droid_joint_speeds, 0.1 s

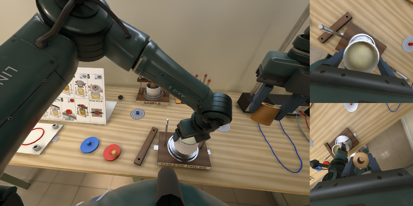R joints 137 59 -108 123 -59 97 -94, 331 -234 346, 0 0 -100, -42 -91 0, 39. L joints 116 -14 -118 96 -81 65 -57, 378 -94 151, 28 10 -95, 34 -94 0, 91. Torso joints 492. Base. Head 5 42. Camera 112 7 547, 74 6 -67, 9 -100 0

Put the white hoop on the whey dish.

[0.01, 0.00, 0.00, -0.01, 0.01, 0.01, 0.00, 0.69, -0.22, 0.02, 0.01, -0.10, -0.18, 0.08, -0.01, 0.19, -0.004, 0.000, 0.000, 0.00, 0.00, 0.00]
